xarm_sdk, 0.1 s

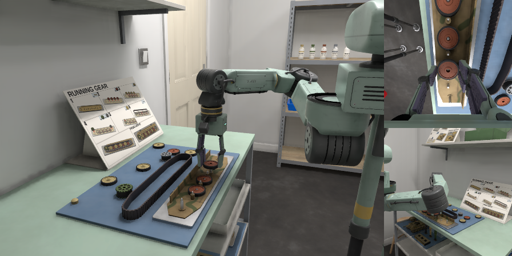R 547 -64 64, 0 0 -100, 100 1 0, 47. Base. Camera 302 706 417, 35 -89 -29, -93 -37 -1
arm.set_servo_cartesian([547.4, -64.4, 63.6, 179.9, 0.0, 90.4])
arm.set_gripper_position(333)
base.move(0.0, 0.0, 0.0)

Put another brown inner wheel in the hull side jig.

arm.set_servo_cartesian([547.4, -64.5, 54.9, 179.9, 0.0, 90.4])
arm.set_gripper_position(271)
base.move(-0.1, 0.0, 0.0)
